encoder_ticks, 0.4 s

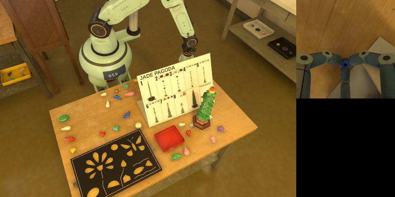R joints -55 41 109 -17 25 73, 241 397 59, 1 1 -100, 100 -5 1, 14, tips 0 -15 131, 13 7 131, -13 7 131. Torso joints 270. Base. Camera 986 -232 1029, -54 27 -79, 46 89 -2
1418,2519,3291,1860,2330,2878,14,0,-15,131,13,7,131,-13,7,131,270,0,0,2048

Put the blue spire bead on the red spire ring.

1406,2355,3301,1922,2484,2882,0,0,-12,129,8,5,128,-8,5,128,270,0,0,2048
